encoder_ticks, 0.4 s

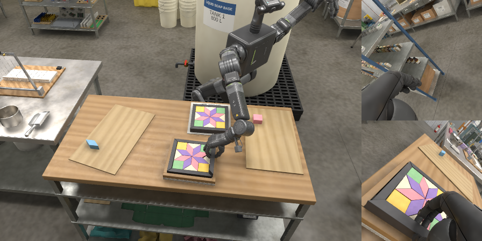R joints -49 134 -5 55 118 -81 120, 383 -700 75, -6 -4 -100, -76 -65 7, 14, tips 15 33 123, 23 62 125, 6 62 125, -10 43 56, -22 42 51. L joints 163 62 -86 107 115 -115 51, 266 288 451, 0 0 -100, -100 0 0, 96, tips 15 12 123, 21 -106 124, 4 -106 125, -13 -107 122, -28 -104 102. Torso joints 241. Base. Camera 920 -1365 1100, -55 47 -69, 66 75 -1
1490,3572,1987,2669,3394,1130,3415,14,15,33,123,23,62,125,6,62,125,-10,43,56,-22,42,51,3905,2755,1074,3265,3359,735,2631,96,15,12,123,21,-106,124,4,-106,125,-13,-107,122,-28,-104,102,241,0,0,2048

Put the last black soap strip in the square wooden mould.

1498,3564,1984,2673,3386,1132,3413,0,15,49,118,23,54,122,6,53,121,-11,43,56,-21,41,52,3905,2755,1074,3265,3359,735,2631,96,15,12,123,21,-106,124,4,-106,125,-13,-107,122,-28,-104,102,241,0,0,2048
